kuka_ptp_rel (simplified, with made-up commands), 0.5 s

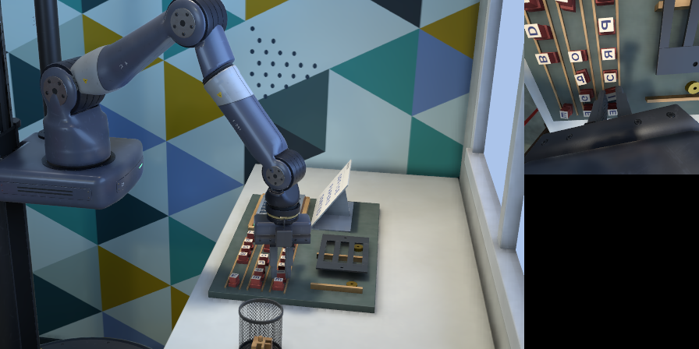R joints 18 66 73 0 41 -122, 552 -162 37, 0 1 -100, 97 23 0, 17. Torso joints 531. Base. Camera 736 -1555 785, -15 92 -36, 99 17 2

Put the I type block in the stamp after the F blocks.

PTP_REL {A1 -0.47, A2 -3.47, A3 1.49, A4 -0.04, A5 1.99, A6 0.76}
GRIP(11.4)
